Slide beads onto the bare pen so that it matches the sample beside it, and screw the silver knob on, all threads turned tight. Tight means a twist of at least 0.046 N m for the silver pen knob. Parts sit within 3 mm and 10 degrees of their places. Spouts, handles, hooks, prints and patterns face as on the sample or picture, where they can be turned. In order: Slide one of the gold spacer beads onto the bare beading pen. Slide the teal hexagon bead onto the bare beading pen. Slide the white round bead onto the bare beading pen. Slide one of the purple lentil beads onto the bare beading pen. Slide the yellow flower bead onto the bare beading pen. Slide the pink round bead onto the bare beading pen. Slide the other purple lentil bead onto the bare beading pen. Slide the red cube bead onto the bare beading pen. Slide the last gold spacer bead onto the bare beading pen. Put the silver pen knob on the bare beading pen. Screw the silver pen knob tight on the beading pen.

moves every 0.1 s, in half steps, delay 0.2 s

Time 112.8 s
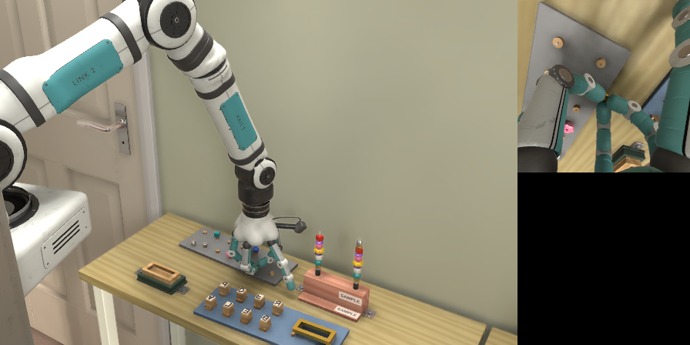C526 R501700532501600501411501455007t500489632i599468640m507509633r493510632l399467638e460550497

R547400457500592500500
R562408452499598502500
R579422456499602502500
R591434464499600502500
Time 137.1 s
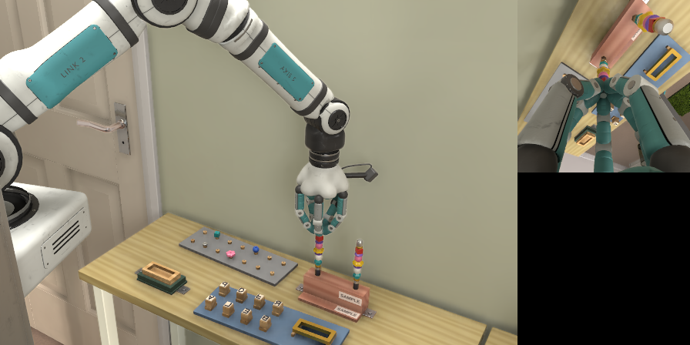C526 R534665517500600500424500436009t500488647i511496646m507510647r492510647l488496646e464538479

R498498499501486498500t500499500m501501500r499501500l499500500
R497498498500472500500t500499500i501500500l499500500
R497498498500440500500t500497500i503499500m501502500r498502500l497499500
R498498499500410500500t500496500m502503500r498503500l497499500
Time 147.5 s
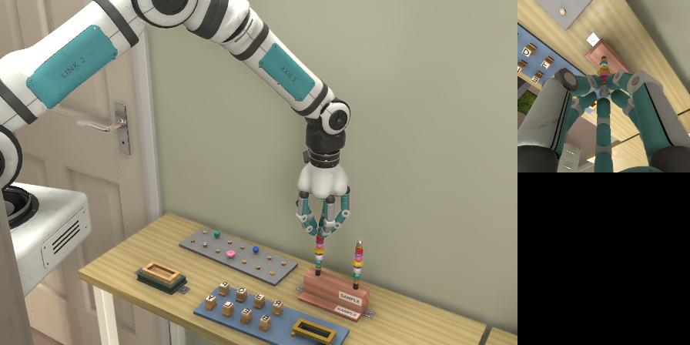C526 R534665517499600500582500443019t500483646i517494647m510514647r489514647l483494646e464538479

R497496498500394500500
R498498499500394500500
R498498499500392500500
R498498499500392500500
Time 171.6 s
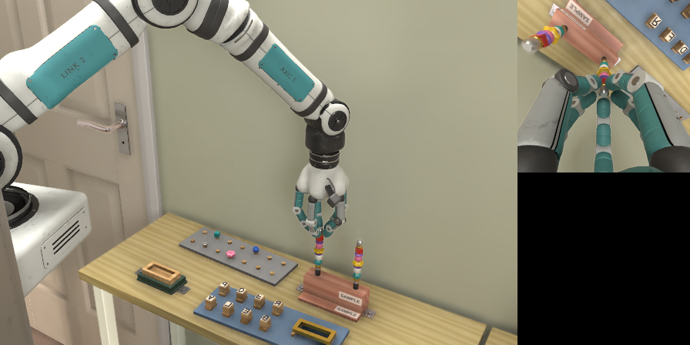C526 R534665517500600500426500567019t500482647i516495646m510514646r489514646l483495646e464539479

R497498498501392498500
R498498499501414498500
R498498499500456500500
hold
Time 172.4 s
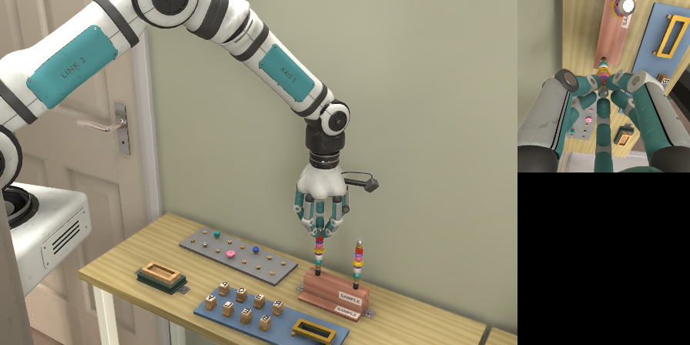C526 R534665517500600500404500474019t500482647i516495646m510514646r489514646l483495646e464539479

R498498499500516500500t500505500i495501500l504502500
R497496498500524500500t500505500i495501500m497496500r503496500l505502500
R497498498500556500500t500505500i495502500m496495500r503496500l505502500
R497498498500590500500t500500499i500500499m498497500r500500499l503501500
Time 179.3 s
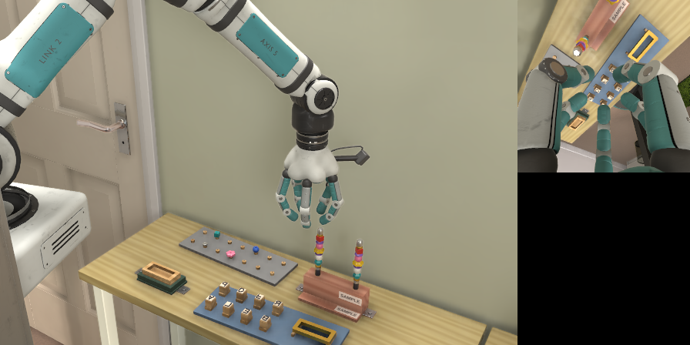C526 R527651506501600500424501435046t500469647i529491647m518525647r482524647l471491647e455524471

R498498499
hold
hold
hold
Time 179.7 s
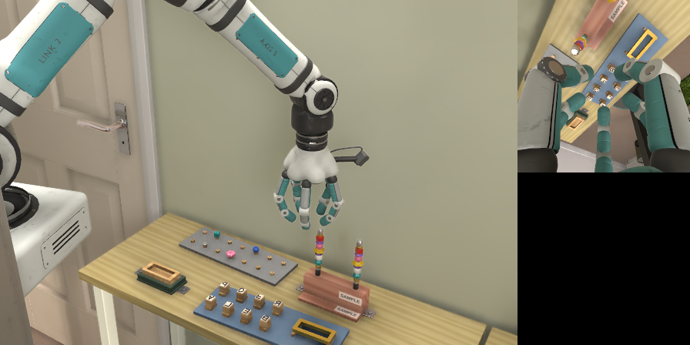C526 R527651505500600500424500435050t500467647i531490647m519527646r481527646l469490647e455524471

hold
hold
hold
hold
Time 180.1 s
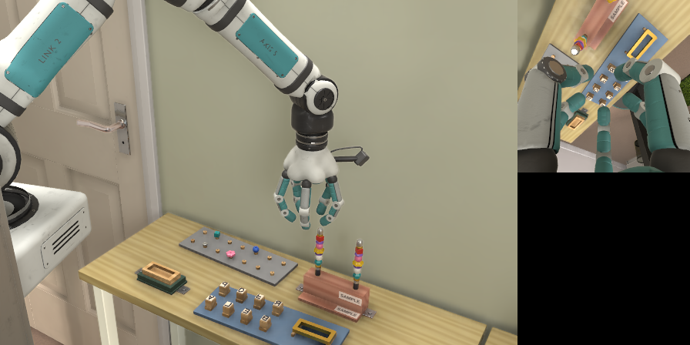C526 R527651505500600500424500435050t500467647i531490647m519527646r481527646l469490647e455524471

hold
hold
hold
hold
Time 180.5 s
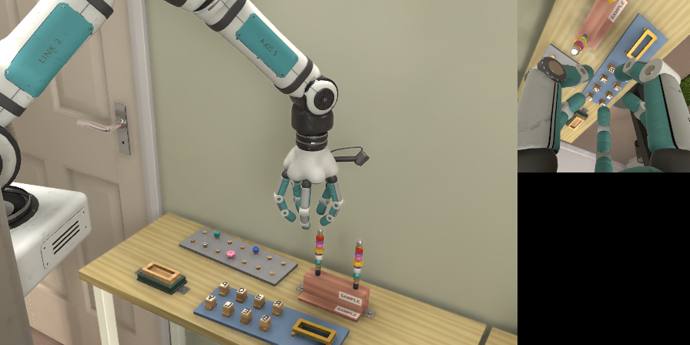C526 R527651505500600500424500435050t500467647i531490647m519527646r481527646l469490647e455524471

done
